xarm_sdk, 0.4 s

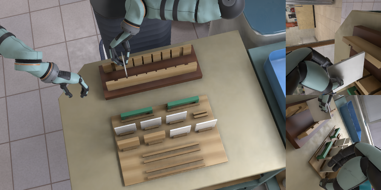R 463 -265 165, 34 -3 -94, 9 100 0, 26, tips 13 20 105, 18 58 106, 4 59 105. L 365 -92 125, 69 4 -72, 3 100 7, 0, tips 12 -32 104, 17 -44 104, 4 -43 103. Base. Camera 974 -102 1232, -39 4 -92, 22 97 -5
right.set_servo_cartesian([463.0, -264.9, 165.5, 179.7, 20.0, 175.0])
right.set_gripper_position(273)
right.move_thumb(13.0, 20.0, 104.6)
right.move_index(18.0, 58.4, 105.7)
right.move_middle(3.8, 58.5, 105.0)
left.set_servo_cartesian([365.4, -91.6, 125.5, 174.1, 43.3, 174.5])
left.set_gripper_position(0)
left.move_thumb(12.5, -31.8, 104.0)
left.move_index(17.4, -43.6, 103.9)
left.move_middle(4.2, -43.2, 103.4)
base.move(0.0, 0.0, 0.0)

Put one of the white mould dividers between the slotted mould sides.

right.set_servo_cartesian([462.9, -265.0, 165.5, 179.7, 20.0, 175.0])
right.set_gripper_position(280)
right.move_thumb(12.9, 19.1, 105.1)
right.move_middle(3.8, 58.4, 105.0)
left.set_servo_cartesian([366.5, -92.1, 121.9, 174.2, 42.9, 174.5])
left.move_thumb(12.6, -40.1, 103.6)
left.move_index(17.4, -43.5, 104.9)
left.move_middle(3.2, -44.2, 104.4)
